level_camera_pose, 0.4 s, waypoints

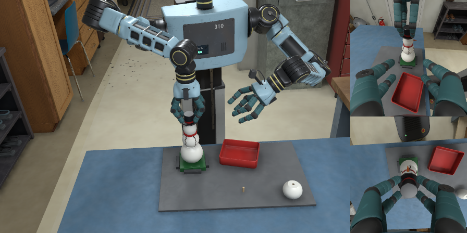R -11 651 985, 0 100 0, 100 0 -7, 29, tips 19 -22 131, 19 23 131, -19 22 131, -19 -22 131. L 147 650 997, -82 57 -5, -6 0 100, 55, tips 19 36 131, 19 -35 131, -19 -35 131, -19 35 131. Camera 863, -5 55 83, 100 8 0
R497663496500600500600500493029t500500500i500500500m500500500r500500500 L537662499418557495494500600055t500500500i500500500m500500500r500500500

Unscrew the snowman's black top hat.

R497663496500600500600500493012t500508500i500491500m500491500r500508500 L537662499418557495493500600055
